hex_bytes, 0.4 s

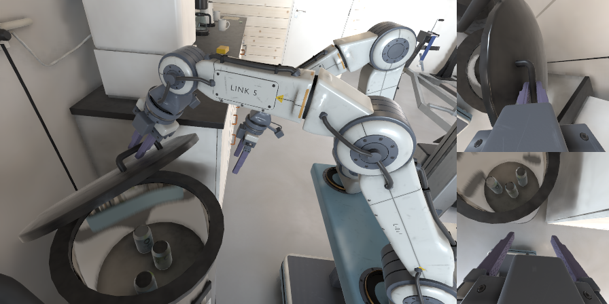R 56 505 609, -29 96 2, 8 0 100, 80. L -190 332 427, -52 83 19, -68 -54 50, 14. Camera 1404, 3 61 79, 100 -5 0

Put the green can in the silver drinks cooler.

8008008008008008000197C63C89EA9D27B0841FFF
